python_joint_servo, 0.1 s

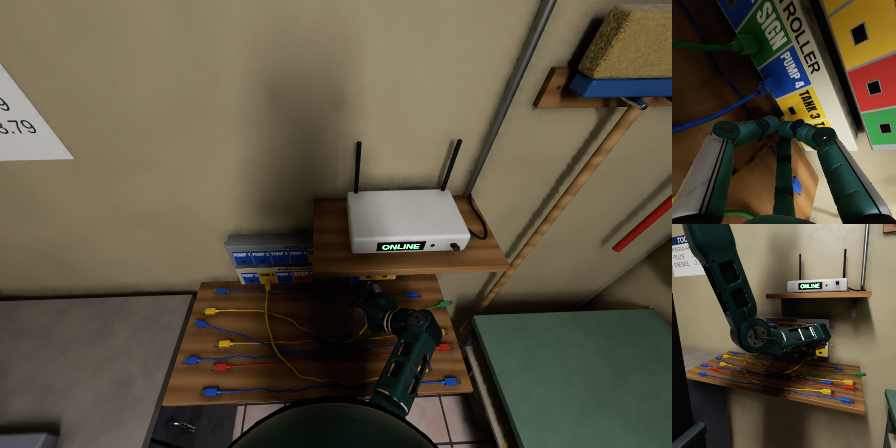R joints 35 11 78 52 -88 -1, 555 -118 969, 88 11 -46, 33 -85 42, 5, tips 0 -15 151, 1 1 150, -14 8 151. Torso joints 834. Base. Camera 110 -2 1733, 68 -2 -73, -3 -100 0
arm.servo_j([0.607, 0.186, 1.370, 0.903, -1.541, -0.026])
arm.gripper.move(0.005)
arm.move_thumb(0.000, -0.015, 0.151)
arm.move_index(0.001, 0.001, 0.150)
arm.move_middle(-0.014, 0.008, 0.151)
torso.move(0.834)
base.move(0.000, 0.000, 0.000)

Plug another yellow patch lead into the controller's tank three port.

arm.servo_j([0.585, 0.227, 1.315, 0.899, -1.520, -0.016])
arm.gripper.move(0.000)
arm.move_thumb(-0.001, -0.001, 0.143)
arm.move_index(0.000, -0.001, 0.149)
arm.move_middle(0.002, -0.008, 0.138)
base.move(0.000, 0.000, -0.001)
